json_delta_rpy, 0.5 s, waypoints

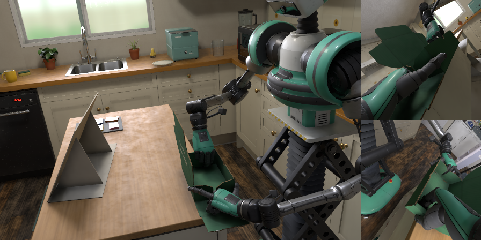R 332 -106 883, 1 -23 -97, -2 97 -23, 4, tips 15 34 124, 23 53 125, 6 53 125, -10 41 64, -21 40 57. L 381 125 840, 38 -47 -80, -49 63 -60, 0, tips 113 -54 58, 21 -44 62, 6 -46 61, -19 -145 97, -24 -37 54. Base. Camera 602 919 1516, -16 -91 -39, -98 20 -8

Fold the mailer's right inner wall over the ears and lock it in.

{"right": {"position": {"x": 2.2, "y": 0.1, "z": -8.5}, "rotation": {"roll": -0.1, "pitch": 0.1, "yaw": -0.1}, "grip": 0.00, "thumb": {"thumb_x": 4.9, "thumb_y": 34.8, "thumb_z": -16.8}, "index": {"index_x": -3.3, "index_y": -14.5, "index_z": -6.6}, "middle": {"middle_x": -0.6, "middle_y": -14.5, "middle_z": -8.6}, "ring": {"ring_x": 0.0, "ring_y": 0.8, "ring_z": -5.3}, "little": {"little_x": 0.4, "little_y": 0.4, "little_z": -4.5}}, "left": {"position": {"x": 1.7, "y": 0.8, "z": -10.2}, "rotation": {"roll": -0.1, "pitch": -0.5, "yaw": -0.1}, "thumb": {"thumb_x": -2.8, "thumb_y": -3.5, "thumb_z": 5.4}, "index": {"index_x": -1.1, "index_y": 2.5, "index_z": 1.3}, "middle": {"middle_x": -0.1, "middle_y": 0.7, "middle_z": 1.9}, "ring": {"ring_x": 3.9, "ring_y": -1.2, "ring_z": -1.4}, "little": {"little_x": 0.1, "little_y": -0.6, "little_z": 0.5}}}
